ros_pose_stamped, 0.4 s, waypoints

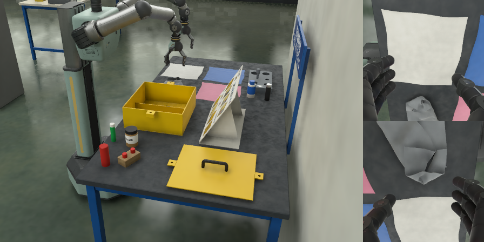R 503 134 140, 0 0 -100, -100 5 0, 89, tips 0 -54 146, 23 53 147, 0 53 147, -23 53 147. L 509 372 183, 0 0 -100, 100 -5 0, 90, tips 0 55 145, 23 -53 147, 0 -53 147, -23 -53 146. Base. Camera 969 -1943 912, -17 85 -49, 98 21 1
right_pose: {position: {x: 0.5026, y: 0.1338, z: 0.1396}, orientation: {x: 0.690, y: -0.723, z: 0.002, w: 0.001}}
right_gripper: {position: 0.0891}
right_thumb: {thumb_x: 0.0000, thumb_y: -0.0541, thumb_z: 0.1455}
right_index: {index_x: 0.0230, index_y: 0.0527, index_z: 0.1470}
right_middle: {middle_x: 0.0000, middle_y: 0.0527, middle_z: 0.1469}
right_ring: {ring_x: -0.0230, ring_y: 0.0529, ring_z: 0.1466}
left_pose: {position: {x: 0.5090, y: 0.3715, z: 0.1827}, orientation: {x: 0.726, y: 0.688, z: 0.002, w: 0.000}}
left_gripper: {position: 0.0899}
left_thumb: {thumb_x: 0.0000, thumb_y: 0.0550, thumb_z: 0.1453}
left_index: {index_x: 0.0230, index_y: -0.0528, index_z: 0.1469}
left_middle: {middle_x: 0.0000, middle_y: -0.0526, middle_z: 0.1465}
left_ring: {ring_x: -0.0230, ring_y: -0.0526, ring_z: 0.1465}
base: {forward: 0.0000, left: 0.0000, turn_left: 0.000}

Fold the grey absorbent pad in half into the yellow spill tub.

right_pose: {position: {x: 0.4967, y: 0.0274, z: 0.1673}, orientation: {x: 0.690, y: -0.723, z: 0.001, w: 0.003}}
right_gripper: {position: 0.0895}
right_thumb: {thumb_x: 0.0000, thumb_y: -0.0527, thumb_z: 0.1455}
right_index: {index_x: 0.0230, index_y: 0.0523, index_z: 0.1470}
right_middle: {middle_x: 0.0000, middle_y: 0.0517, middle_z: 0.1469}
right_ring: {ring_x: -0.0230, ring_y: 0.0515, ring_z: 0.1465}
left_pose: {position: {x: 0.5091, y: 0.3718, z: 0.1825}, orientation: {x: 0.726, y: 0.688, z: 0.003, w: 0.000}}
left_gripper: {position: 0.0900}
left_thumb: {thumb_x: 0.0000, thumb_y: 0.0549, thumb_z: 0.1453}
left_index: {index_x: 0.0230, index_y: -0.0532, index_z: 0.1469}
left_middle: {middle_x: 0.0000, middle_y: -0.0533, middle_z: 0.1469}
left_ring: {ring_x: -0.0230, ring_y: -0.0527, ring_z: 0.1467}
